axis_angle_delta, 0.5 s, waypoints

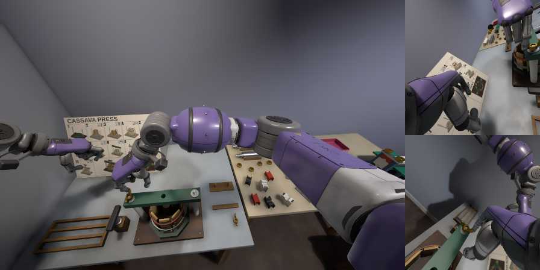R 405 110 210, 0 0 -100, 2 100 0, 26, tips 15 19 125, 14 76 125, 7 43 74, -10 40 66. L 551 281 202, 0 0 -100, -50 87 0, 21, tips 17 -22 106, 17 -72 108, 6 -44 74, -10 -40 66. Base. Camera 138 -24 606, 73 -22 -65, -29 -96 0

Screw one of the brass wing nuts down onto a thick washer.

right position: -2.5 -1.6 0.0; rotation: -0.02 0.00 1.00 17.8; gripper: 2.3; thumb: 0.0 0.0 0.0; index: 0.1 -0.6 -0.1; middle: 0.0 0.0 -0.1; ring: 0.0 0.0 0.0
left position: 0.0 0.0 0.0; gripper: 2.1; index: 0.0 0.0 0.0; middle: 0.0 0.0 0.0; ring: 0.0 0.0 -0.1
